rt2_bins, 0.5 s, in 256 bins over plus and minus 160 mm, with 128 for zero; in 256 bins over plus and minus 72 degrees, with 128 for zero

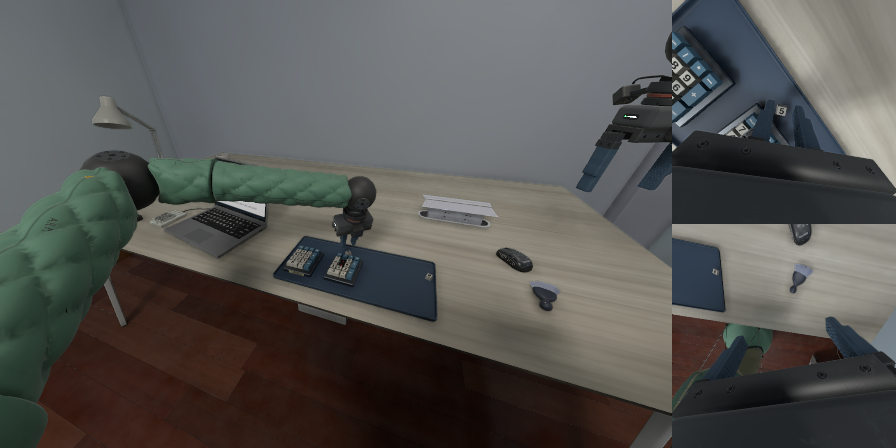R 491 -531 1091, 0 0 -100, 0 -100 0, 110. L 739 -86 802, 28 9 -96, 30 -95 0, 26. Camera 149 -10 1239, 85 -5 -53, -6 -100 0

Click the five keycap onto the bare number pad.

0 128 128 128 128 128 128 0 128 128 118 128 127 127 194
